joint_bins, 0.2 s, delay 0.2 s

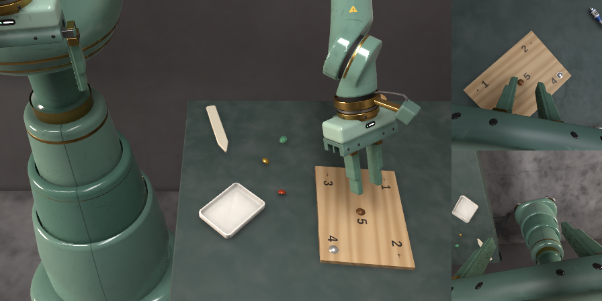R joints 78 5 -92 111 113 -112 143, 281 47 287, 0 0 -100, 0 -100 0, 110. L joints -8 67 -23 92 53 -47 60, 360 527 90, 40 15 -90, 35 -93 0, 31. Torso joints 508. Camera 824 217 671, -70 11 -71, 16 99 0

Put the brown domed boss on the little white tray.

128 128 128 128 128 128 128 255 129 125 128 124 125 131 127 72 128
